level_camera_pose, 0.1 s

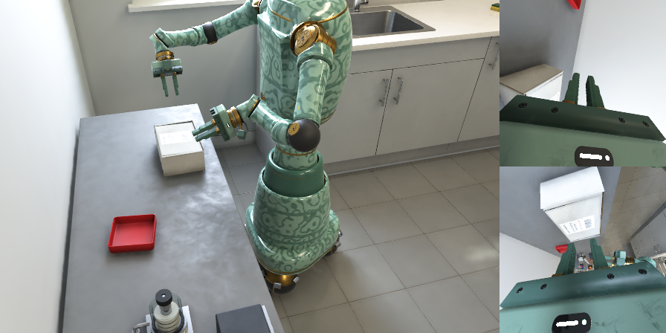R -297 737 1509, 20 74 -64, 96 -1 29, 28. L -173 756 1228, -90 34 -27, -33 -94 -10, 14. Base. Camera 1705, 0 58 81, 100 0 0
R426684627520574436596499529028 L457689557410534473467406490014 B500500500

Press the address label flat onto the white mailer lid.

done
